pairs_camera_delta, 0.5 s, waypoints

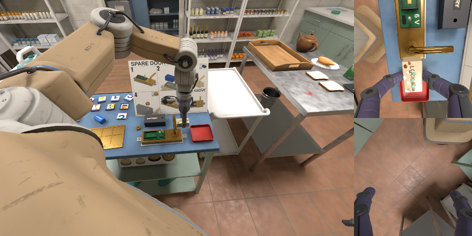R 569 351 398, 0 67 74, -74 -50 45, 126, tips 0 -74 146, 0 74 147. L 26 13 658, 0 67 74, -9 -74 67, 25, tips 0 21 145, 0 -21 146. Base. Head 42 48. Camera 1478, 0 -67 -74

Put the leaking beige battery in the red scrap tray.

R: position x=+0 y=+1 z=+0 rotation rx=+0.0 ry=-0.1 rz=+0.1 | L: position x=+97 y=+13 z=+27 rotation rx=+0.4 ry=+0.0 rz=-0.7 grip=-15 thumb thumb_x=+0 thumb_y=-22 thumb_z=-10 index index_x=+0 index_y=+32 index_z=-16 | base forward=+0 left=+0 turn_left=+0.0
